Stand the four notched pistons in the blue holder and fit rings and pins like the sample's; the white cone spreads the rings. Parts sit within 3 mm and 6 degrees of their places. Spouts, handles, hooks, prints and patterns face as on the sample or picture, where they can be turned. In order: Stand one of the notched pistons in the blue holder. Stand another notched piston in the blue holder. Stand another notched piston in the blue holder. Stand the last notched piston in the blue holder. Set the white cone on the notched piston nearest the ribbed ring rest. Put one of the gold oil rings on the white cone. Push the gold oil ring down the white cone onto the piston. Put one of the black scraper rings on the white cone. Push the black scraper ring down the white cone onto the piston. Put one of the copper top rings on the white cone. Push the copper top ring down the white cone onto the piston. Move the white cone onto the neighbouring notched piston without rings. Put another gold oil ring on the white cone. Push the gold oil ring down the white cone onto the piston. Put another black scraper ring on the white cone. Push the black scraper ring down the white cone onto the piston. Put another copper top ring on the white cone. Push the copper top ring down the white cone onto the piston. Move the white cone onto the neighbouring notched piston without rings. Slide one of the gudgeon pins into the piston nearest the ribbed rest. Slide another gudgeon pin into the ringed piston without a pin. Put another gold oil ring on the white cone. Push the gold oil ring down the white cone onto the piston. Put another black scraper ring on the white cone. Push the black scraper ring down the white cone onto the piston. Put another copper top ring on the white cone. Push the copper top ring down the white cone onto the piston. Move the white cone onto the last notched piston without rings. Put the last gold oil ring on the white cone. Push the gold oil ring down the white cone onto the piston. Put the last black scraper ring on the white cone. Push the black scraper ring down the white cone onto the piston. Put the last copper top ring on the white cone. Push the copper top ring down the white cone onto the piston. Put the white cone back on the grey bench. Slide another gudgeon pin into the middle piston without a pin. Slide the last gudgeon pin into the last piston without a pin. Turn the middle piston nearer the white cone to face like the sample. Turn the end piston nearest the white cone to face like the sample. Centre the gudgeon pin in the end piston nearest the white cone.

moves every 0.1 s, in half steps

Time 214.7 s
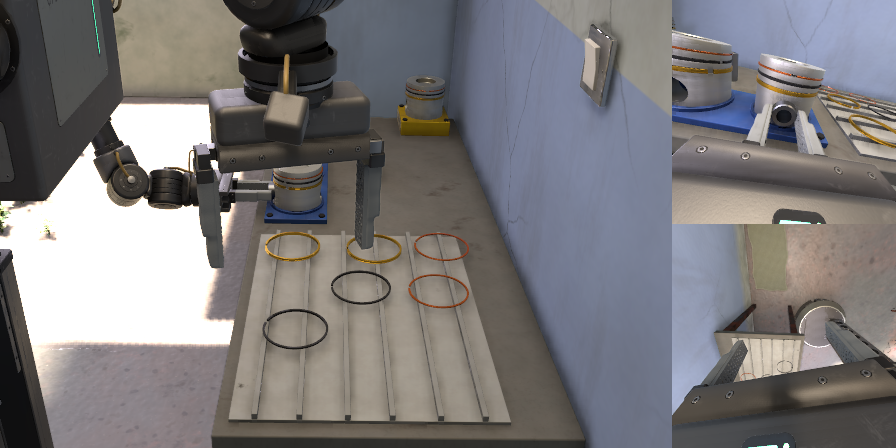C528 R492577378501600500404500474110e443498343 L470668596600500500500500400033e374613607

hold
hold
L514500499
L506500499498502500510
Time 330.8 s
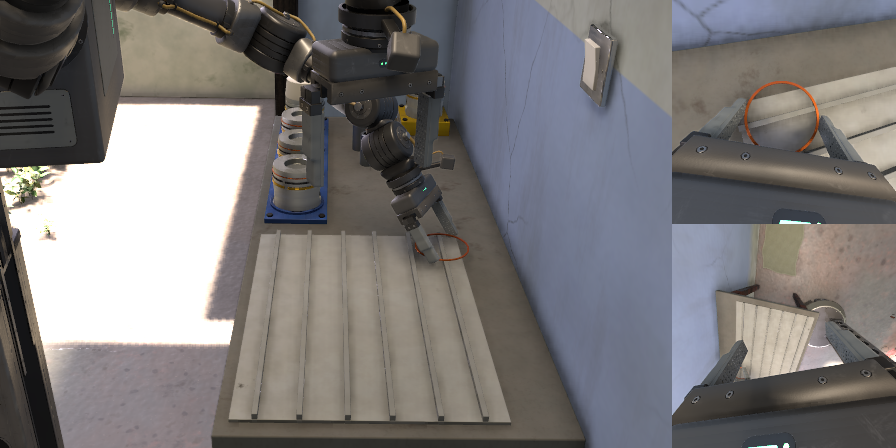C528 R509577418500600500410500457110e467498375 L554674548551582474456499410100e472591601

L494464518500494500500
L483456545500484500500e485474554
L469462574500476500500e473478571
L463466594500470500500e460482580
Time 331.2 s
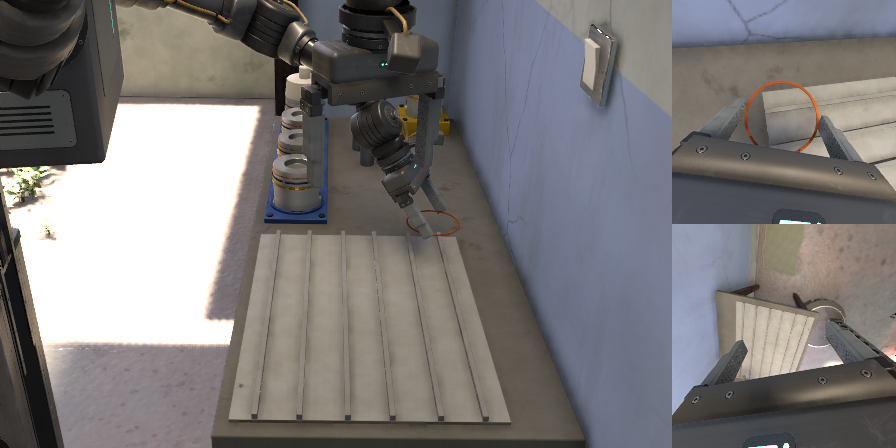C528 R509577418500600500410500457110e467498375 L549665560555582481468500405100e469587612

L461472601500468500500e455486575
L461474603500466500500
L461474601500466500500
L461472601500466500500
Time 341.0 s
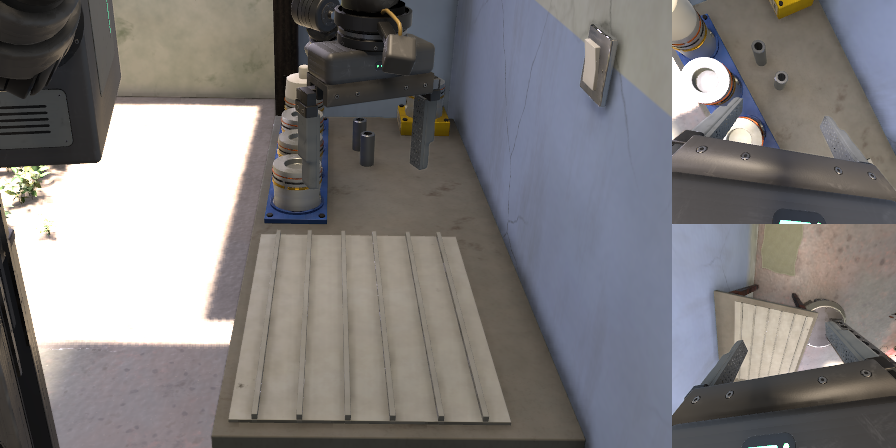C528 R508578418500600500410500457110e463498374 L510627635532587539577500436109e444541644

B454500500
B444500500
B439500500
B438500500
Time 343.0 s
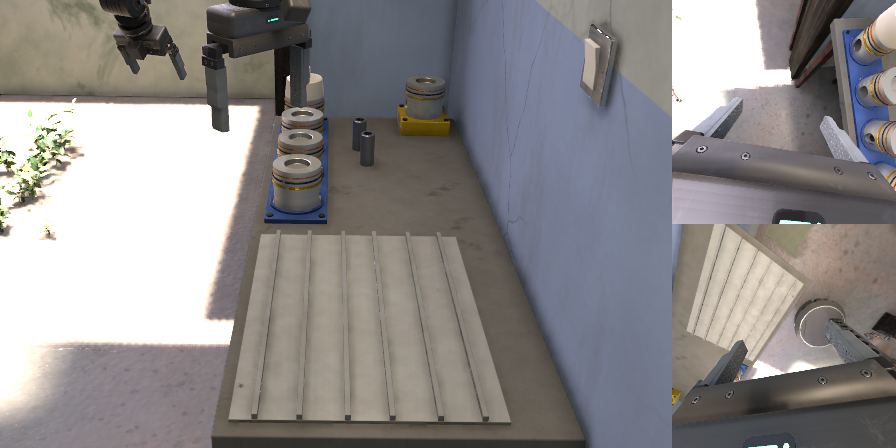C528 R479577457500600500430500428110e456498404 L403627660516586548595500468109e337541647

R497498497 B500500530
R501500496 L503500497 B500500513
R503502493 L507498494 B505500501
B514500496
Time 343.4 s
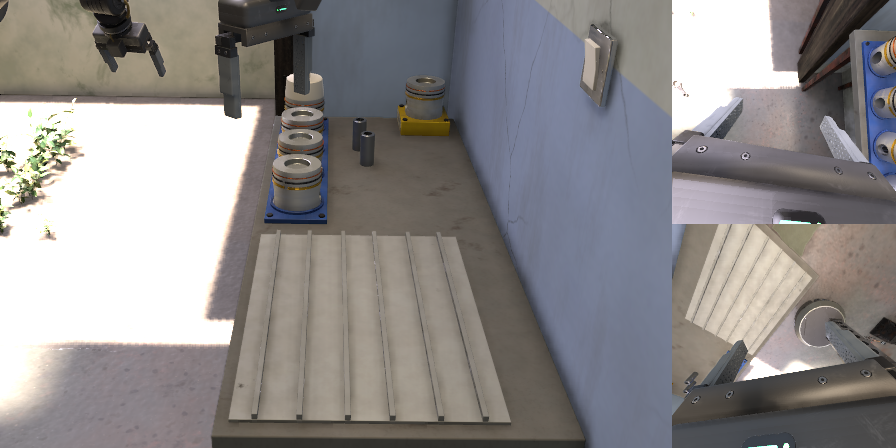C528 R480577468500600500436500423110e461498410 L391626665513586549597500475109e330541647

L504500499 B524500495
B534500495
B544500493
B553500492
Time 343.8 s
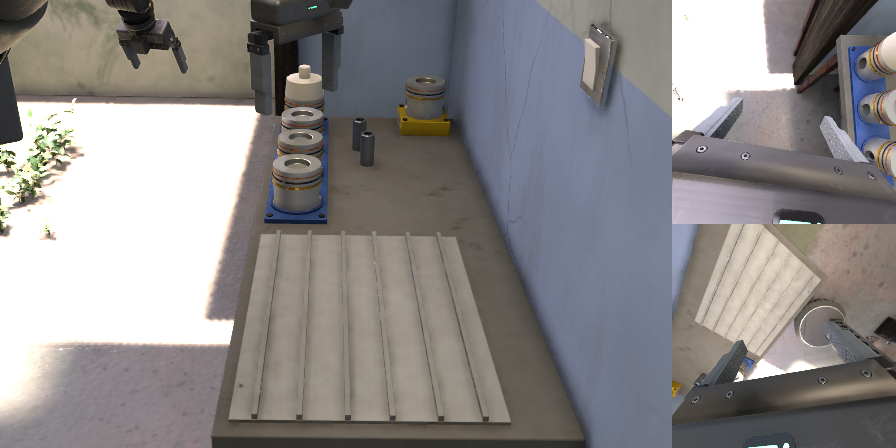C528 R491577473500600500435500424110e471498416 L404626671514586549596500473109e343541655

B559499490
B563499490
B566499491
B569500492
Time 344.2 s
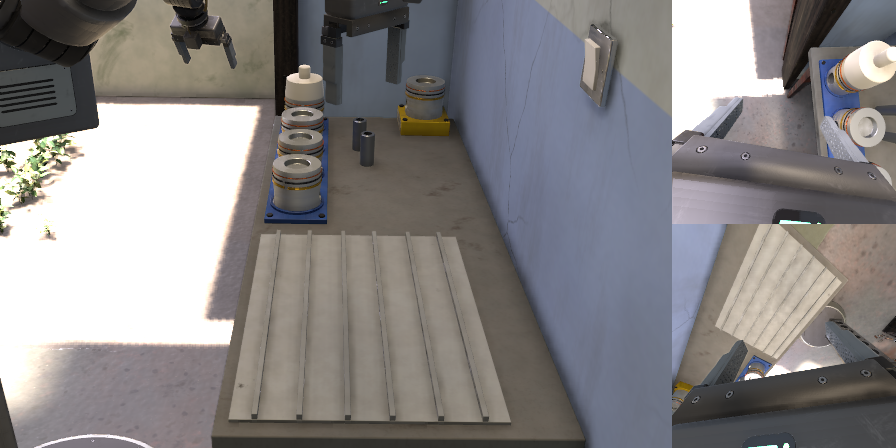C528 R513577483500600500433500426110e491498427 L432626684515586548596500470109e371541670

B569499490
B567499489
L502500500 B563499491
B558500493
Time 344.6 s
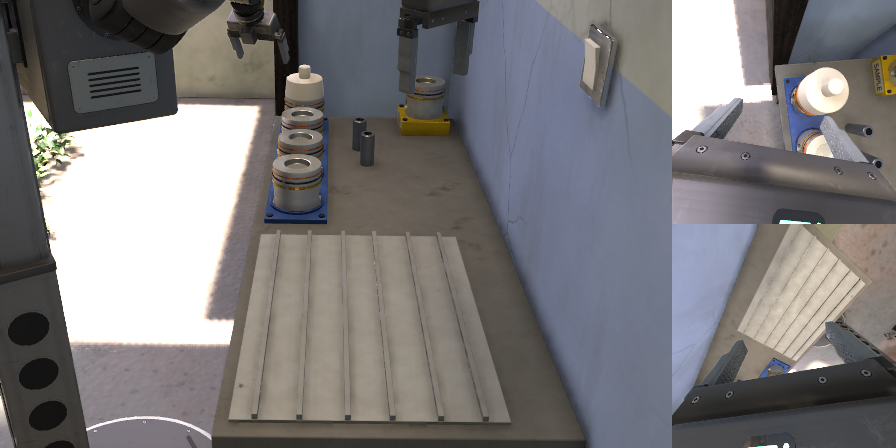C528 R537577495500600500430500428110e512498438 L462627698516587547595500468109e400541685

B552500493
B544500493
B535500494
B525500496
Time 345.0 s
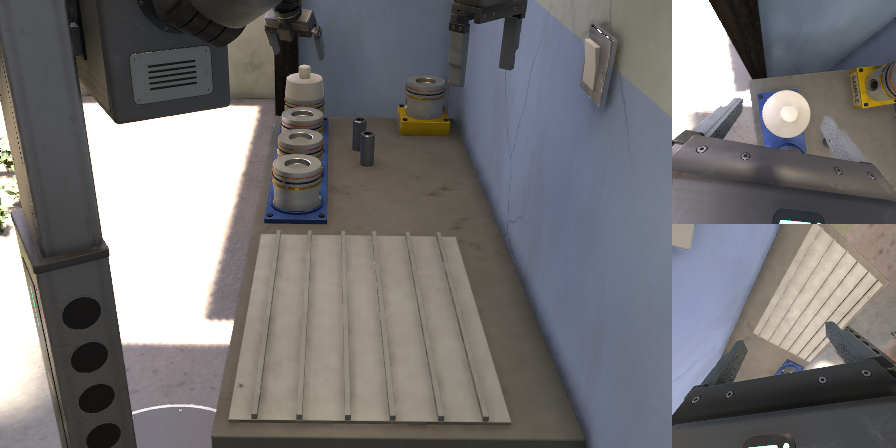C528 R554577502500600500429500429110e528498446 L482627707517587547594500466109e419541694

B515500498
hold
hold
hold
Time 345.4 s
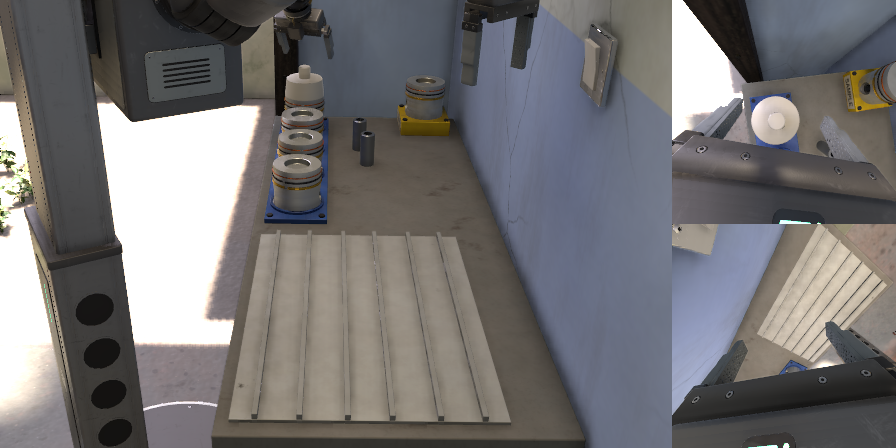C528 R557577503500600500429500430110e531498448 L486627708517587547594500466109e423541696

hold
hold
hold
hold
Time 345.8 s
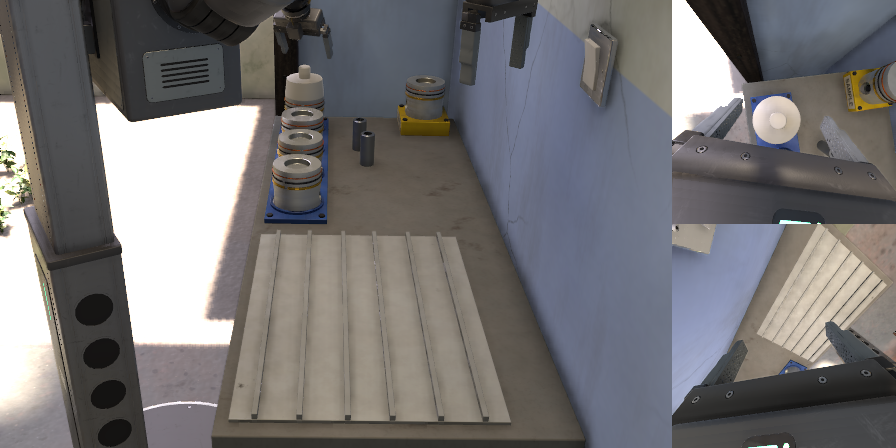C528 R556577503500600500429500430110e530498448 L486627708517586547594500466109e423541696

hold
L495512495494500501460
L492530493491500504460
L490544494489500505460
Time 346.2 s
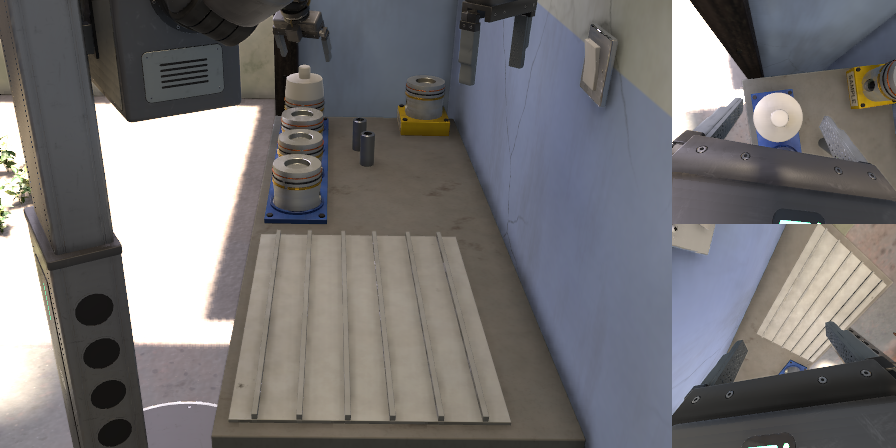C528 R556577503500600500429500430110e530498448 L485629707516588544594500466100e423543696

L492548493491500504460
L495544495494500501464
L498532498
L500516500
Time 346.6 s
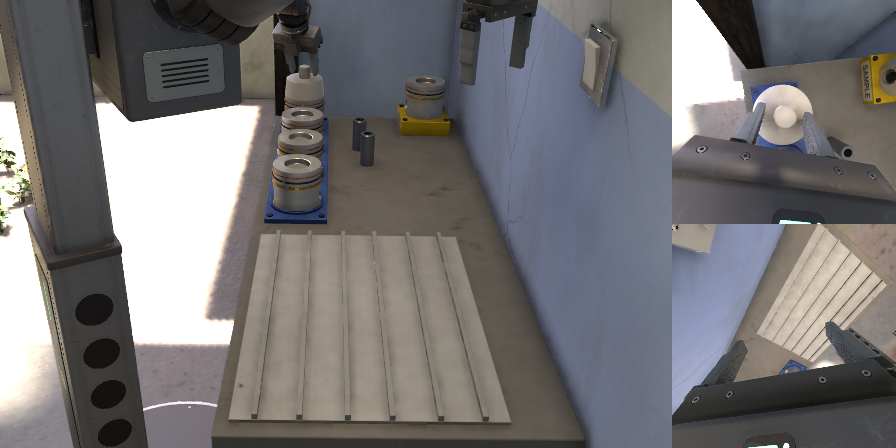C528 R556577503500600500429500430110e530498448 L484639706515590540594500466050e423548697

hold
hold
L500500500498500500464
hold
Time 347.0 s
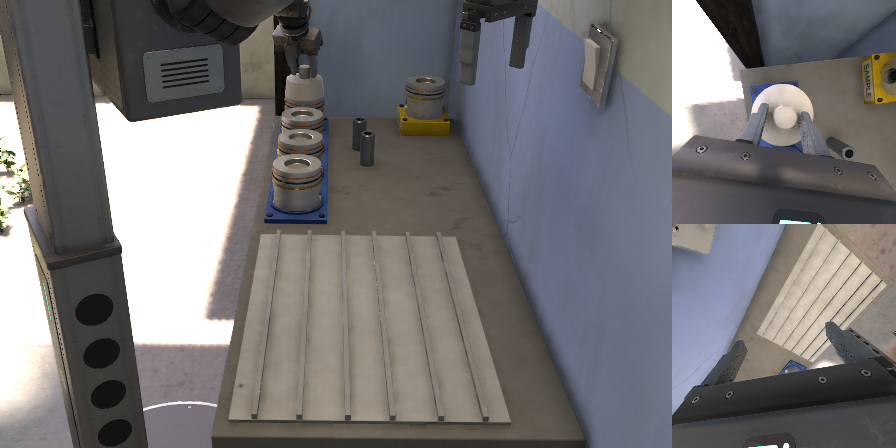C528 R556577503500600500429500430110e530498448 L484639706515590540594500466043e423548697

L498498500500500500500
hold
hold
hold
L500478500
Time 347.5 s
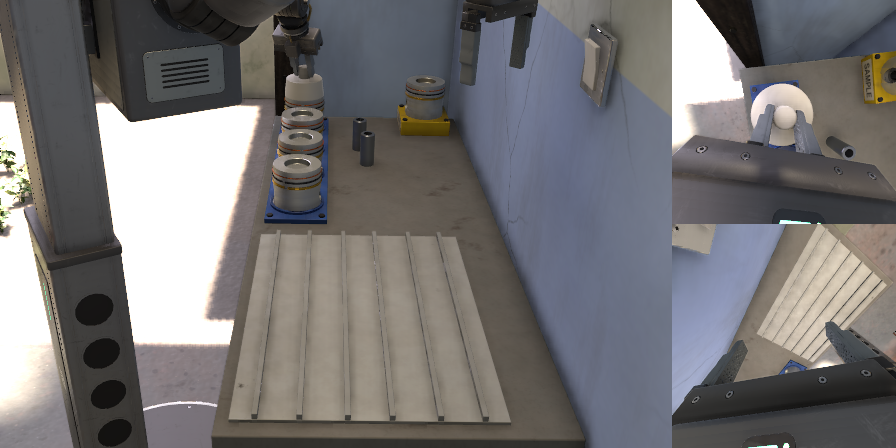C528 R556577503500600500429500430110e530498448 L484639706515591539594500466027e423548697

L500456500
L504426499
L514412499e507442494
L546444506e541448483
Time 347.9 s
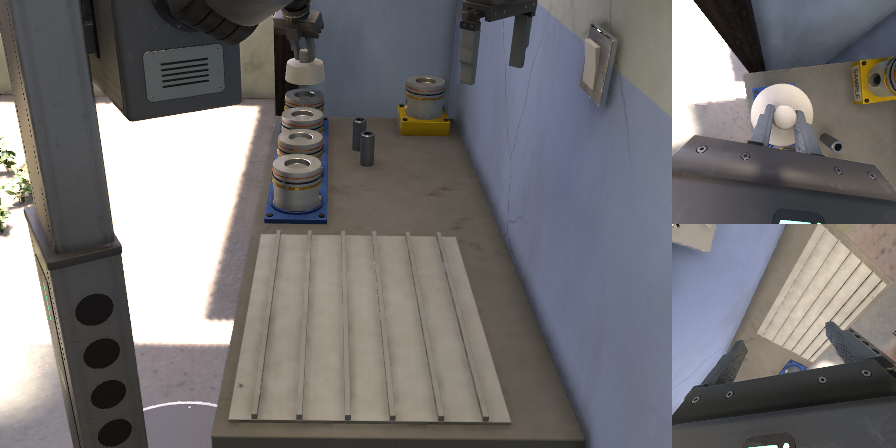C528 R556577503500600500429500430110e531498448 L485627707514591539594500466027e422540696

L578496512e571486476
L594532516e584520471
L596546518e585540469
L590552517e582544464
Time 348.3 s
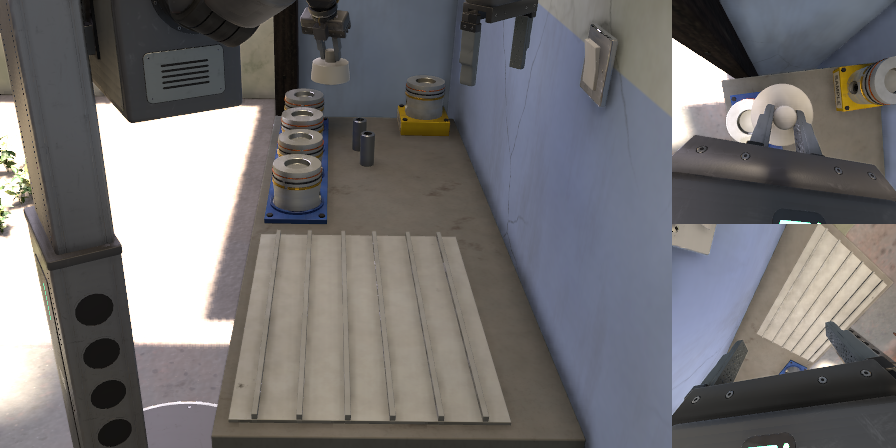C528 R557577503500600500429500430110e530499448 L503631710514591539594500466027e438542691

L587550514
L578560512
L570570509
L551582507
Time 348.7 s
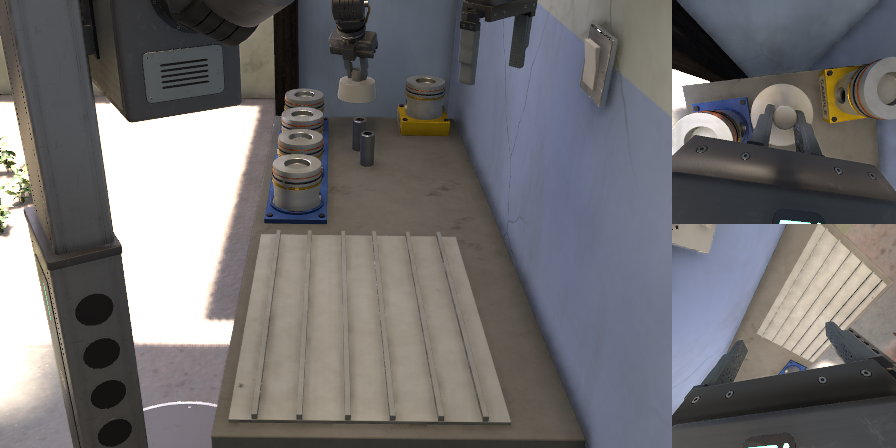C528 R556577503500600500429500430110e530498448 L518643713514591539594500466027e455554681

L532582505
L513566503
L502542502
L498518498
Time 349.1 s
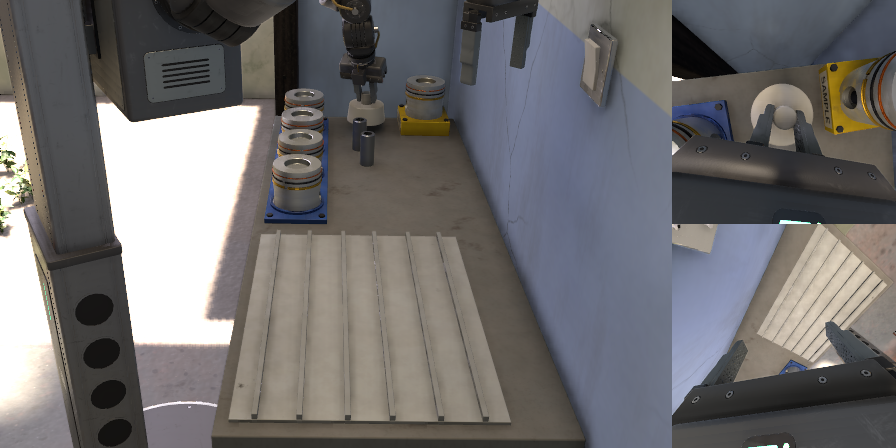C528 R556577503500600500429500430110e530498448 L524659715514591539594500466027e462566674

hold
hold
hold
L499506496
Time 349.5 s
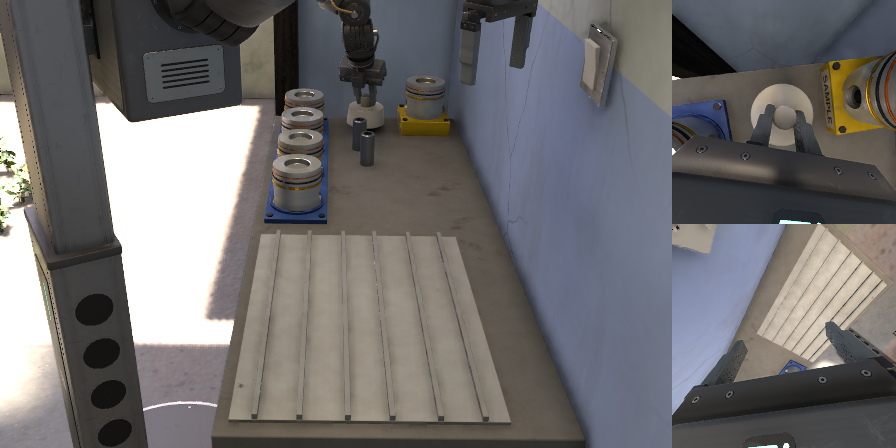C528 R556577503500600500429500430110e530498448 L524660714515591539594500466027e462566674

L499512494
L499510494
hold
hold
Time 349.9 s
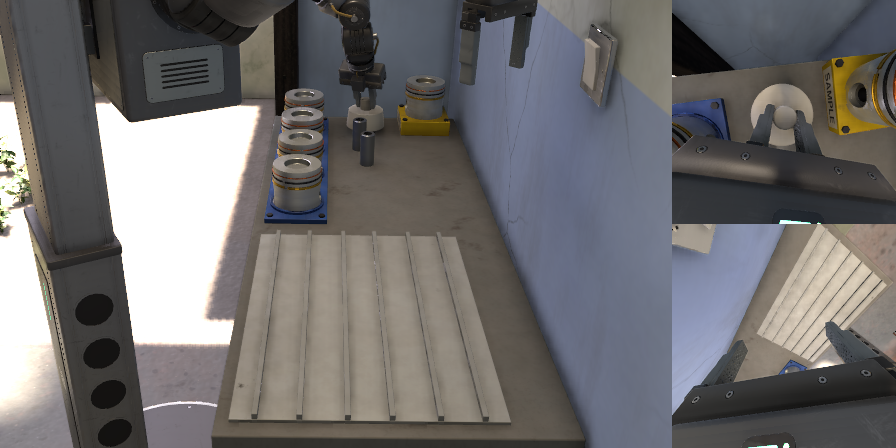C528 R556577503500600500429500430110e530498448 L524662714514591540594500466027e463568673

hold
L500502500500500500522
hold
hold
hold
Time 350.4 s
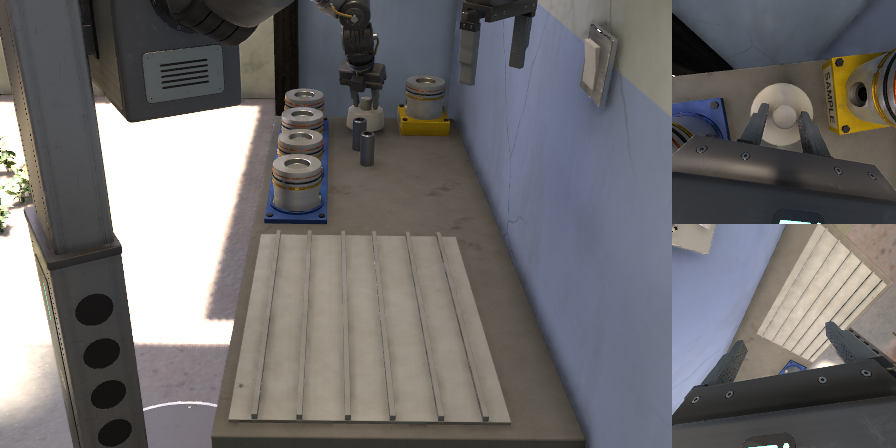C528 R556577503500600500429500430110e530498448 L524662714514591540594500466049e463568672

hold
hold
L499488496500502500500
L498468492498502500500
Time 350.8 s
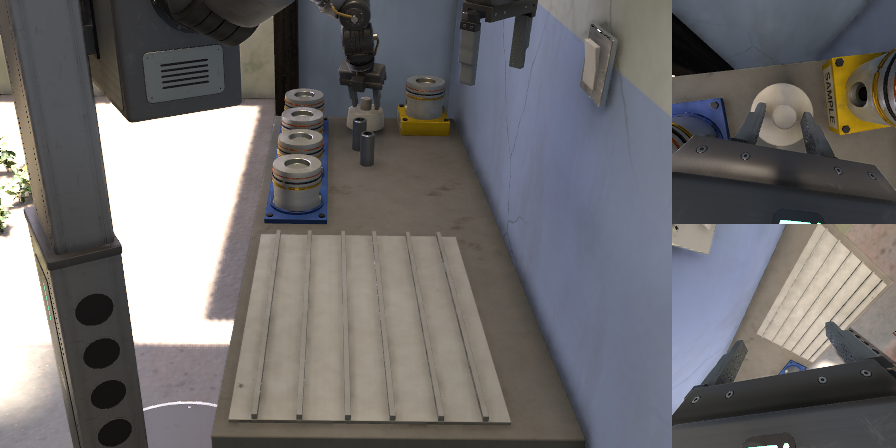C528 R556577503500600500429500430110e530498448 L524662713515591540594500465049e462568673

L499456469495508503510
L496458435490516508500
L496466407485522514500
L495474391481526514500
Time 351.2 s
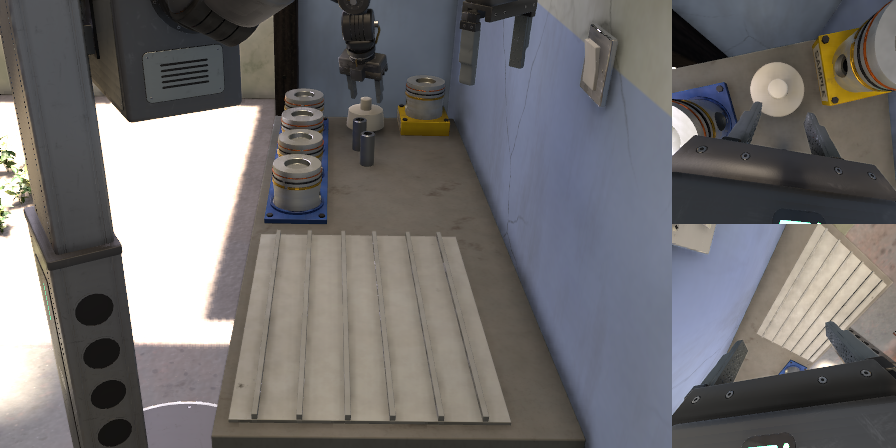C528 R556577503500600500429500430110e530498448 L524653702514594532590502456059e461559676

L493480383479528515500e509470496
L493480383479530515500e516472490
L493480383479530517500e520474481
L492480381479530517500
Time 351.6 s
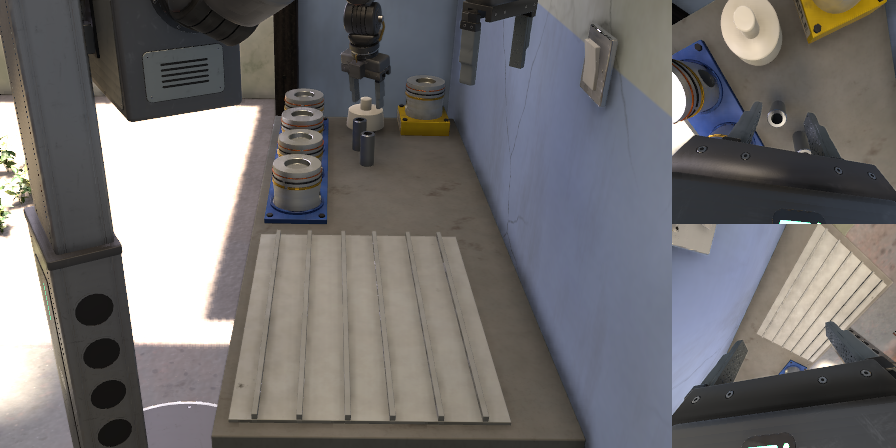C528 R556577503500600500429500430110e531498448 L523649677509598515578503437059e463553675

L491484385479528515500
L493492395481524514500
L495508421486518511500
L496526456491510506500
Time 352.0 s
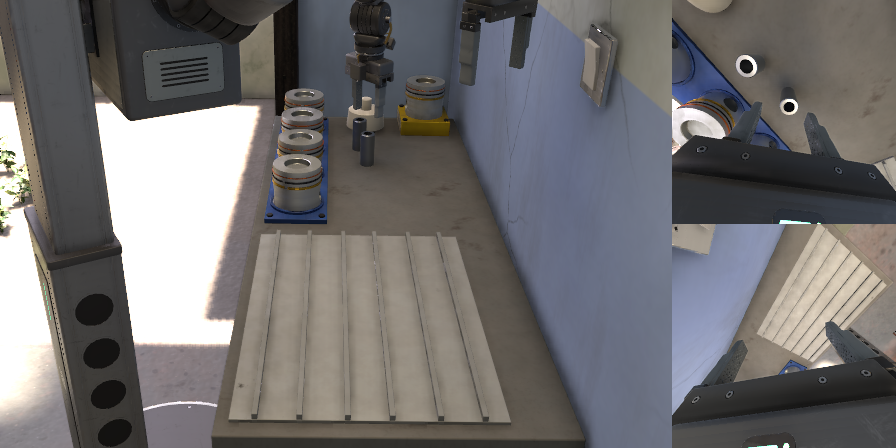C528 R556577503500600500429500430110e531498448 L522647656501600502566501425059e468552670

L499526486
L500516498498502500500
hold
hold
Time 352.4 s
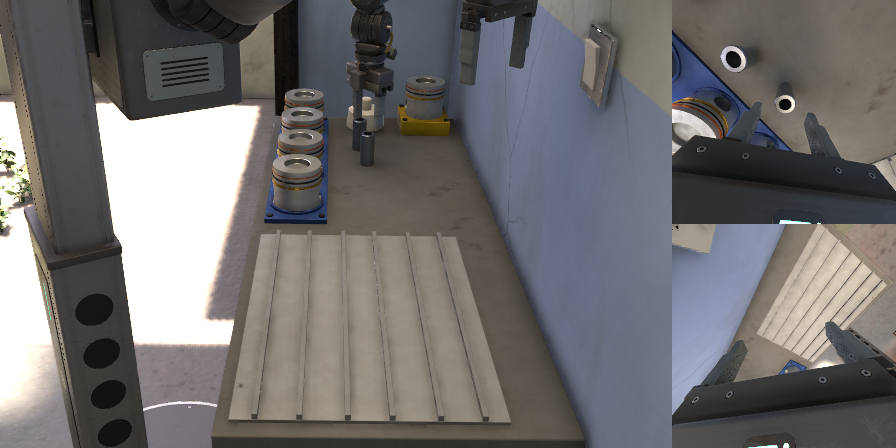C528 R556577503500600500429500430110e531498448 L522651654500600500564500423059e469555668

hold
hold
L500516500500500500492
L502534500
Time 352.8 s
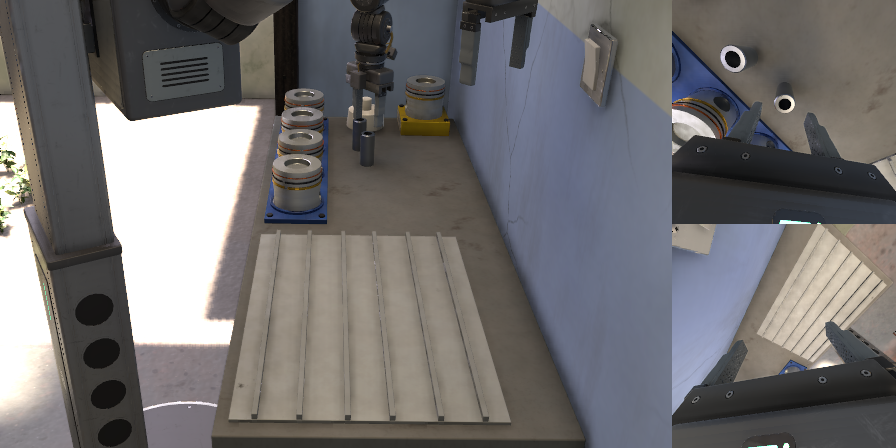C528 R556577503500600500429500430110e531498448 L522652654500600500564500423055e469556668

L502544500
L502546500
L500540500
L500532500
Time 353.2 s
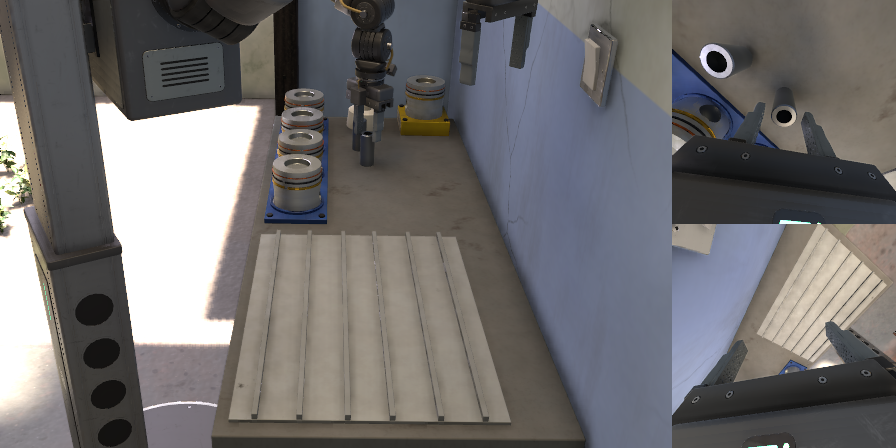C528 R556577503500600500429500430110e531498448 L522661654499600500564500423051e470562666

L500518500
hold
hold
L500498500500500500466
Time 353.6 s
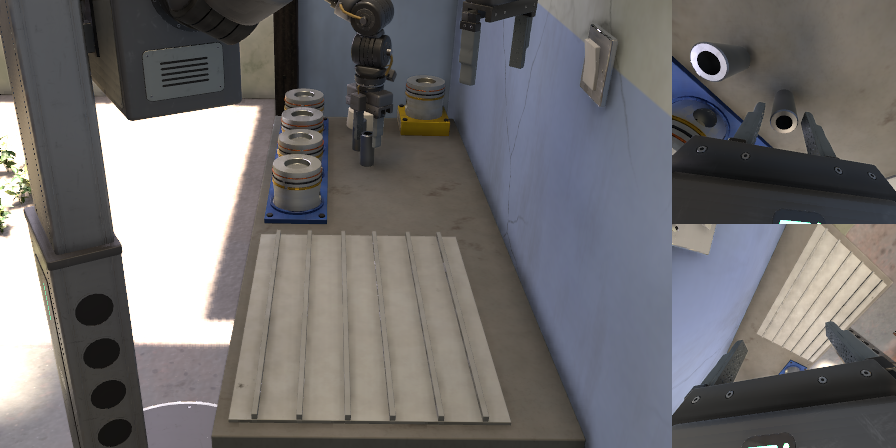C528 R556577503500600500429500430110e531498448 L522664654500600500564500423051e471564665

hold
hold
hold
hold
hold
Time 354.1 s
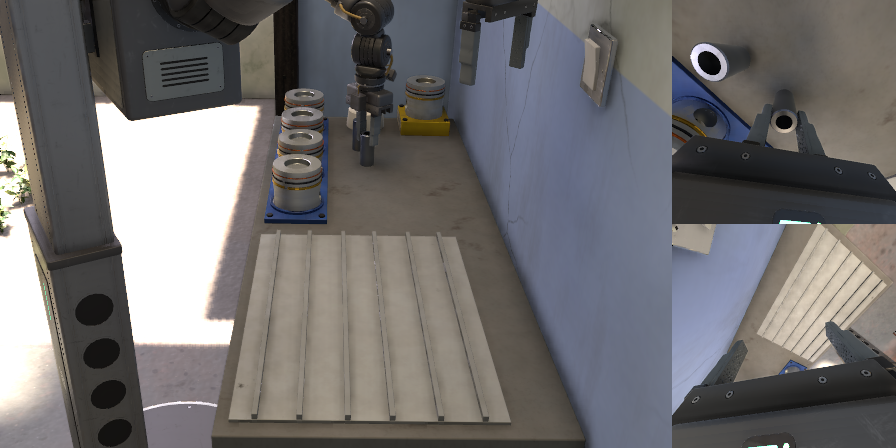C528 R556577503500600500429500430110e531498448 L522664654500600500564500423033e471564665

L500480500
L500456500502500498500
L502424502503502495500
L498404500505504495500
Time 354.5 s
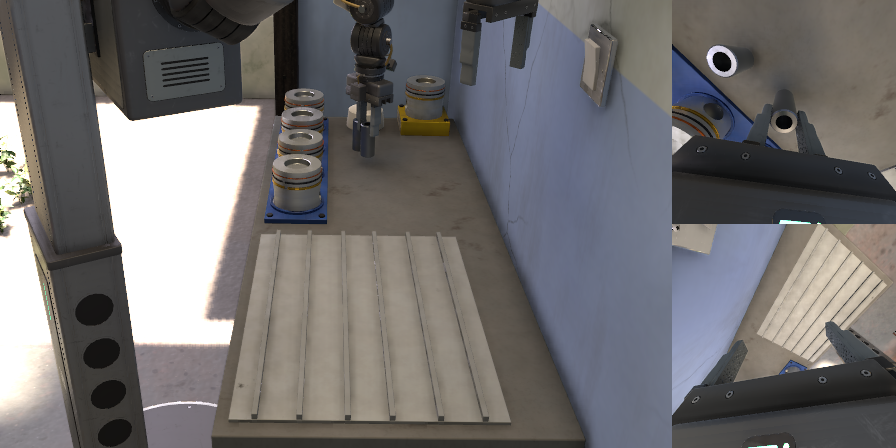C528 R556577503500600500429500430110e531498448 L522656654501600501563500423033e469558668

L496390501506504490500
L487394505508506488500e467422536
L470412511510508479500
L448438513511512473500
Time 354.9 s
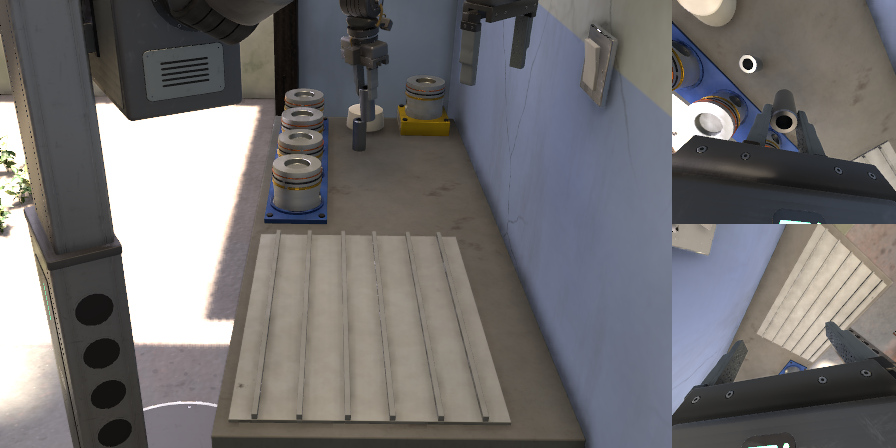C528 R556577503500600500429500430110e531498448 L519634655511599507560499420033e462543676

L434466516512512469500
L430488517511512467500
L430502515511514467500
L431506513509514467500
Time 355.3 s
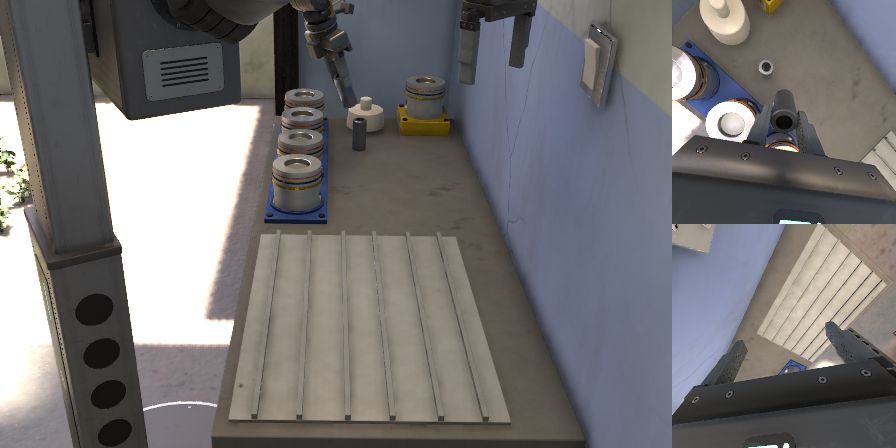C528 R556577503500600500429500430110e531498448 L505630658536592514551493414033e441543690

L433508511510514469500
L433506513511512467500
L433506513511512467500
L435504510509512467500
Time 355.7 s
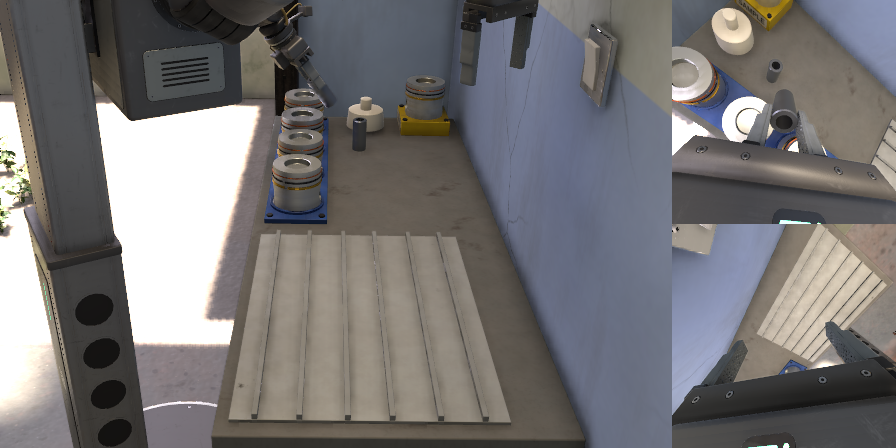C528 R556577503500600500429500430110e531498448 L491632660558580516540489409033e415554698

L441504509508512472500
L447502510509510474500
L451500511509510474500
L450500513510510471500
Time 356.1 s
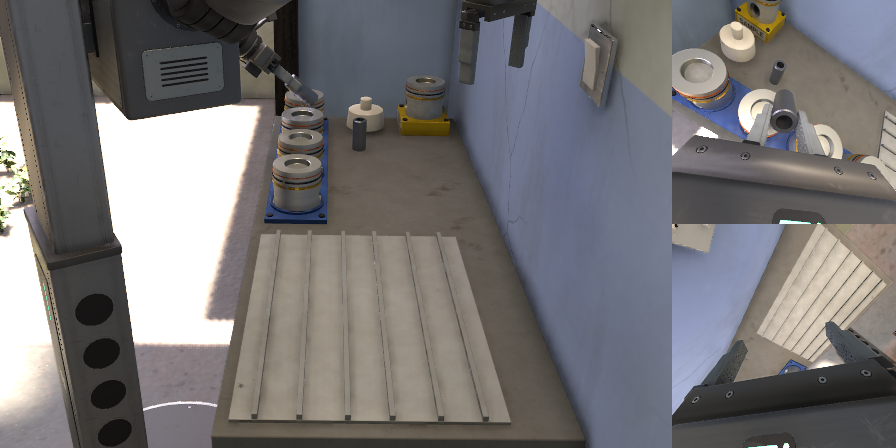C528 R556577503500600500429500430110e531498448 L479633662573566516531488406033e382566696

L448498515512510471500
L442500517512510469500
L436502516511512467500
L430504515513512464500
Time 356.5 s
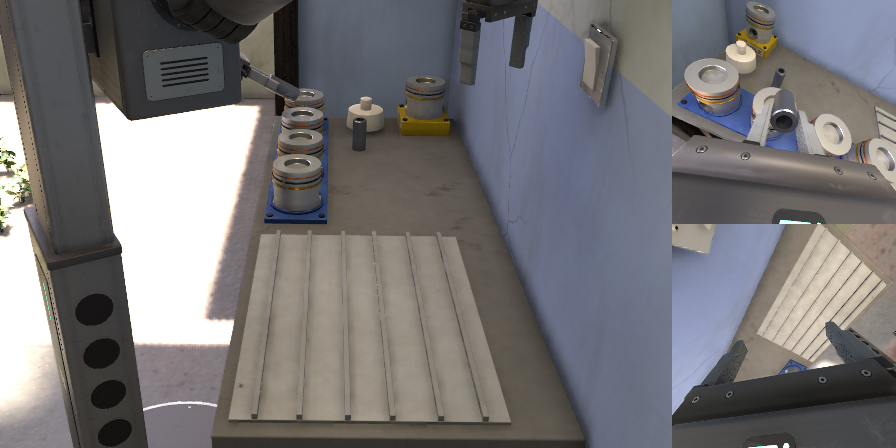C528 R556577503500600500429500430110e531498448 L466634665587548514521490403033e365568691

L429502513513512464500
L433510513513512464500
L435518512511512465500
L445538510511512465500
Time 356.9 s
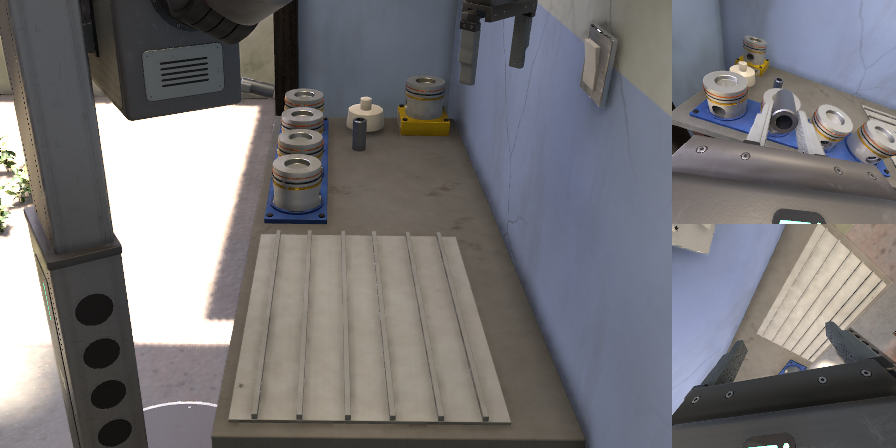C528 R556577503500600500429500430110e531498448 L451636668597523509510495401033e360570689

L457558509509512467500
L482578504508510472500e522610469
L508592500504508479500e518618453
L529596500501504487500e512612444
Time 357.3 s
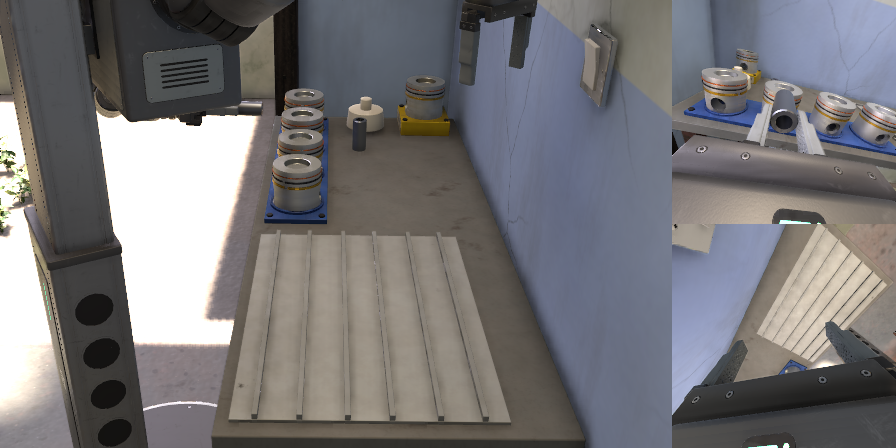C528 R556577503500600500429500430110e530498448 L446652669600503501501500400033e364592682

L537590500500502492500e509600437
L531572499e506578445
L520550500500500498500e505552458
L512526499e503530475
